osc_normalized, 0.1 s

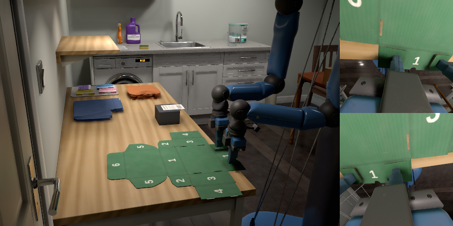R 408 -75 21, 0 13 -99, 0 -99 -13, 0. L 408 74 22, 0 -14 -99, 0 -99 14, 0. Base. Camera 880 1118 626, -19 -92 -34, -98 20 1

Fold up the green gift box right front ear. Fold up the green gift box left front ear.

[-0.001, -0.037, 0.078, -0.041, 0.005, 0.001, 1.00, 0.000, 0.037, 0.076, 0.026, -0.004, -0.001, 1.00, 0.000, 0.000, 0.000]
